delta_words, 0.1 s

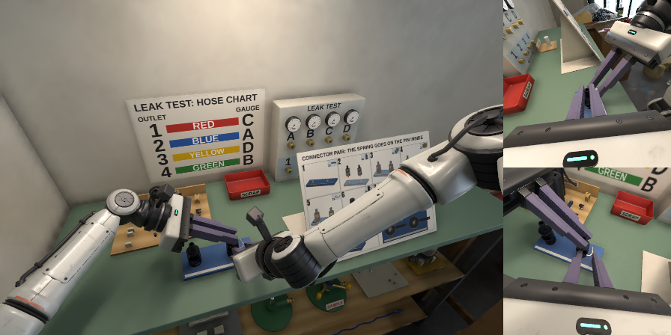R -24 509 375, -36 71 60, 86 0 51, 24. L -52 474 391, 85 51 14, 16 0 -99, 12. Base. Camera 557, 0 56 83, 100 0 0

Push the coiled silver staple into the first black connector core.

R right 1 tipnear 1 ccw 2 close 6 L right 0 tipaway 0 close 4 B500500500
